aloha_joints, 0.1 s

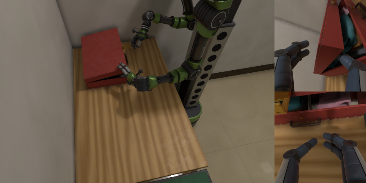R joints 5 -32 139 43 -81 77, 370 -164 93, 53 0 -85, 0 -100 -1, 12, tips 0 -15 146, 12 14 147, -12 14 147. L joints 14 -5 108 52 -96 -61, 506 100 148, 47 -88 0, -21 -11 -97, 52, tips 0 36 146, 12 -34 147, -12 -33 147. Torso joints 573. Base. Camera 591 953 1050, -13 -58 -80, -98 21 1
[0.245, -0.092, 1.886, 0.899, -1.673, -1.057, 0.41, 0.000, 0.036, 0.146, 0.012, -0.034, 0.147, -0.012, -0.033, 0.147, 0.085, -0.561, 2.430, 0.755, -1.421, 1.341, 0.10, 0.000, -0.015, 0.146, 0.012, 0.014, 0.147, -0.012, 0.014, 0.147, 0.573, 0.000, 0.000, 0.000]

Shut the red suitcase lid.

[0.245, -0.128, 1.888, 0.837, -1.603, -1.177, 0.40, 0.000, 0.033, 0.145, 0.012, -0.034, 0.147, -0.012, -0.033, 0.147, 0.084, -0.562, 2.430, 0.754, -1.420, 1.342, 0.10, 0.000, -0.015, 0.146, 0.012, 0.014, 0.147, -0.012, 0.014, 0.146, 0.573, 0.000, 0.000, 0.000]
